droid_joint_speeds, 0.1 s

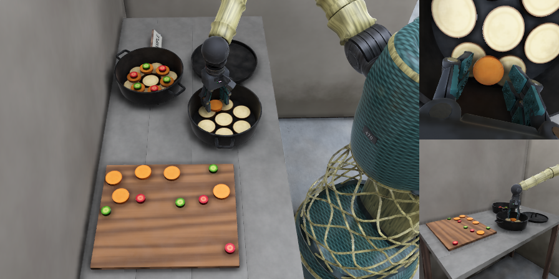R joints 162 65 6 130 -79 -65 129, 517 -419 857, -1 0 -100, 100 8 -1, 62. Torso joints 538. Base. Camera 993 575 1993, -26 -57 -78, -91 42 0

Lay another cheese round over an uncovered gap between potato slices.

[0.22, -0.07, 0.19, -0.07, 0.35, -0.28, -0.10, 0.45, -0.001, 0.000, 0.000, 0.00]
